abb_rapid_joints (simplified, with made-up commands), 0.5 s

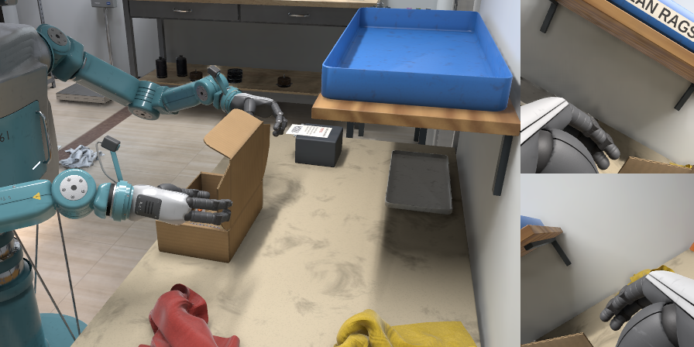R joints 73 49 -67 94 29 -23 124, 698 -172 174, 44 85 -30, 89 -46 0, 40, tips 15 27 125, 21 82 126, 4 82 125. L joints 51 37 -30 94 42 -36 87, 695 186 173, 45 -84 -31, -88 -47 0, 20, tips 15 -29 125, 21 -64 125, 4 -64 125. Torso joints 230. Base. Camera 1023 -940 621, -27 86 -43, 96 29 -1
T_ROB_R: MoveAbsJ [73.4,49.3,-66.8,93.6,28.9,-22.9,124.5], v10, fine, tool0;
T_ROB_R: g_MoveTo 40.0;
T_ROB_R: Set_thumb [15.2,26.9,124.5];
T_ROB_R: Set_index [21.0,81.5,125.6];
T_ROB_R: Set_middle [4.2,82.2,125.4];
T_ROB_L: MoveAbsJ [51.0,36.8,-29.6,94.3,42.4,-36.3,86.6], v10, fine, tool0;
T_ROB_L: g_MoveTo 20.3;
T_ROB_L: Set_thumb [15.4,-29.0,124.5];
T_ROB_L: Set_index [21.2,-64.4,125.1];
T_ROB_L: Set_middle [4.3,-64.3,125.0];
Set_torso [230.1];
Set_base [0.0,0.0,0.0];

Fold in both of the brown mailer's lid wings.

T_ROB_R: MoveAbsJ [71.7,45.5,-64.5,94.4,25.2,-27.1,125.6], v60, fine, tool0;
T_ROB_R: g_MoveTo 11.4;
T_ROB_R: Set_thumb [16.3,45.2,119.6];
T_ROB_R: Set_index [21.0,60.8,122.7];
T_ROB_R: Set_middle [4.2,67.8,123.4];
T_ROB_L: MoveAbsJ [50.7,32.7,-29.5,95.3,36.7,-38.7,89.3], v60, fine, tool0;
T_ROB_L: g_MoveTo 20.5;
T_ROB_L: Set_thumb [15.2,-28.8,125.2];
T_ROB_L: Set_index [21.2,-64.6,125.1];
T_ROB_L: Set_middle [4.3,-64.8,124.5];
Set_base [0.0,0.1,0.0];
